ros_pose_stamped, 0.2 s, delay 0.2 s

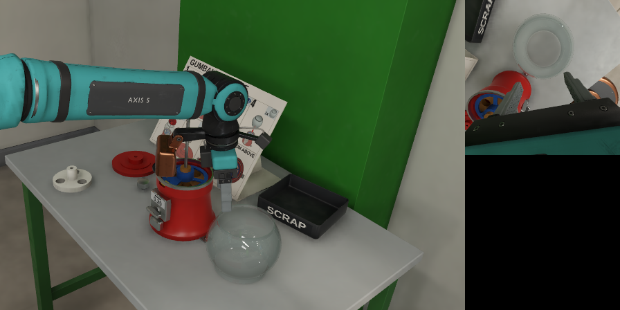R 584 52 187, 11 -5 -99, -40 -92 0, 78. Camera 101 -700 776, 48 73 -48, 86 -50 9
pose: {position: {x: 0.5837, y: 0.0522, z: 0.1872}, orientation: {x: 0.978, y: -0.202, z: 0.058, w: 0.012}}
gripper: {position: 0.0784}

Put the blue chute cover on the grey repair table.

pose: {position: {x: 0.5256, y: 0.1437, z: 0.2165}, orientation: {x: 0.972, y: -0.136, z: 0.190, w: 0.024}}
gripper: {position: 0.0624}
